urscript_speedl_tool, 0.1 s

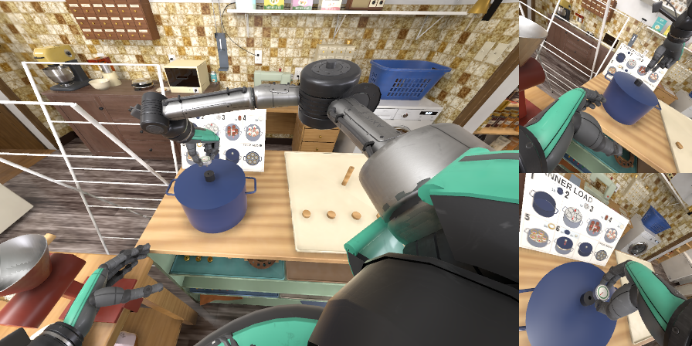R -170 344 434, -1 100 1, 49 -1 87, 28, tips 17 26 124, 23 69 125, 6 68 125, -11 43 56, -22 42 51. L -249 429 142, 69 47 56, 63 0 -78, 90, tips 15 6 124, 21 -99 126, 4 -100 125, -12 -100 122, -28 -100 105. Base. Head -32 42. Camera 598, 0 68 73, 100 -1 0

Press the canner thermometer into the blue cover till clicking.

speedl(in_tool([0.001, -0.001, 0.038, 0.03, 0.04, -0.26]), a=5) # right
rq_move(221) # right
set_thumb([0.000, 0.000, 0.000]) # right
set_index([0.000, 0.000, 0.000]) # right
set_middle([0.000, 0.000, 0.000]) # right
set_ring([0.000, 0.000, 0.000]) # right
set_little([0.000, 0.000, 0.000]) # right
speedl(in_tool([0.000, 0.000, 0.000, 0.00, 0.00, 0.00]), a=5) # left
rq_move(14) # left
set_thumb([0.000, 0.000, 0.000]) # left
set_index([0.000, 0.000, 0.000]) # left
set_middle([0.000, 0.000, 0.000]) # left
set_ring([0.000, 0.000, 0.000]) # left
set_little([0.000, 0.000, 0.000]) # left
set_base([0.000, 0.000, 0.00])
set_head([0.00, 0.00])
